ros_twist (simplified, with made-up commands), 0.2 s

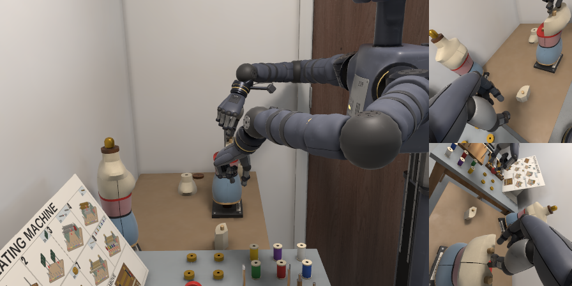R 474 -210 296, 21 -4 -98, 34 94 3, 10, tips 15 29 124, 15 65 126, 6 43 74, -10 40 66, -21 40 59. L 460 121 262, -15 -21 -97, -82 57 0, 10, tips 14 -29 124, 15 -65 126, 6 -44 74, -10 -40 66, -21 -39 60. Base. Camera 488 1152 680, 3 -96 -29, -100 -2 -3

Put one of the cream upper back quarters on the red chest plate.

right_twist: {linear: {x: -0.023, y: 0.052, z: 0.095}, angular: {x: 0.00, y: 0.00, z: -0.04}}
right_gripper: {position: 0.010}
right_thumb: {thumb_x: 0.000, thumb_y: 0.000, thumb_z: 0.000}
right_index: {index_x: 0.000, index_y: 0.000, index_z: 0.000}
right_middle: {middle_x: 0.000, middle_y: 0.000, middle_z: 0.000}
right_ring: {ring_x: 0.000, ring_y: 0.000, ring_z: 0.000}
right_little: {little_x: 0.003, little_y: -0.005, little_z: 0.007}
left_twist: {linear: {x: 0.000, y: 0.000, z: 0.000}, angular: {x: 0.00, y: 0.00, z: 0.00}}
left_gripper: {position: 0.010}
left_thumb: {thumb_x: 0.000, thumb_y: 0.000, thumb_z: 0.000}
left_index: {index_x: 0.000, index_y: 0.000, index_z: 0.000}
left_middle: {middle_x: 0.000, middle_y: 0.000, middle_z: 0.000}
left_ring: {ring_x: 0.000, ring_y: 0.000, ring_z: 0.000}
left_little: {little_x: 0.000, little_y: 0.000, little_z: 0.000}
cmd_vel: {linear: {x: 0.000, y: 0.000}, angular: {z: 0.00}}
